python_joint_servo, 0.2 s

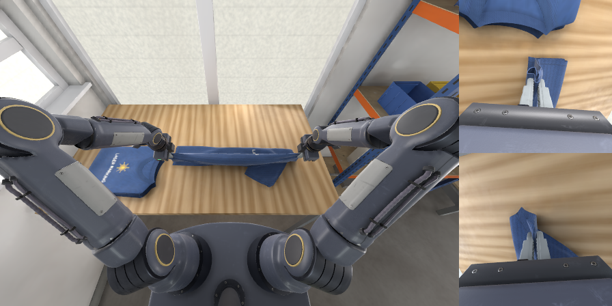R joints 17 31 -3 104 -27 25 -89, 495 -347 107, 27 0 -96, -96 0 -27, 5. L joints 18 29 10 110 -47 29 -63, 487 284 121, 28 0 -96, 96 0 28, 8. Torso joints 551. Base. Head 0 54. Camera 46 0 754, 58 0 -81, 0 -100 0
right.servo_j([0.296, 0.537, -0.052, 1.820, -0.473, 0.443, -1.556])
right.gripper.move(0.005)
left.servo_j([0.313, 0.510, 0.171, 1.918, -0.829, 0.507, -1.107])
left.gripper.move(0.008)
torso.move(0.551)
base.move(0.000, 0.000, 0.000)
head.move(0.000, 0.950)

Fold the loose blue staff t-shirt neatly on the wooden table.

right.servo_j([0.259, 0.508, -0.053, 1.743, -0.407, 0.512, -1.604])
right.gripper.move(0.000)
left.servo_j([0.322, 0.487, 0.236, 1.815, -0.754, 0.606, -1.183])
left.gripper.move(0.004)
head.move(-0.001, 0.949)
